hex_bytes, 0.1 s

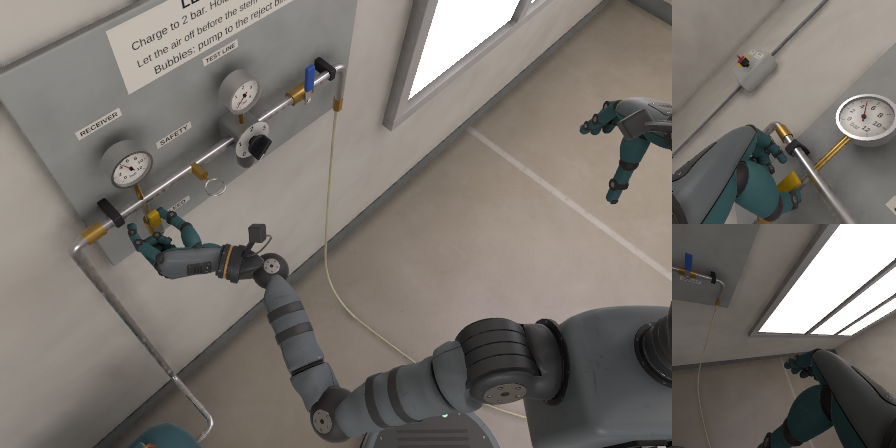R 424 541 432, 0 100 0, -2 0 100, 96, tips 15 -12 123, 21 106 124, 4 106 125, -13 107 122, -28 104 102. L -247 772 428, -71 0 71, 70 18 69, 23, tips 15 -20 124, 15 -73 125, 6 -44 74, -10 -40 66, -21 -39 60. Camera 1866, 8 87 49, 100 -9 0

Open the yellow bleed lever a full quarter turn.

800800800800800800000800800800800800800800800800800800800800800800800800800800800800E91800800800800800800800800800800800800800800800
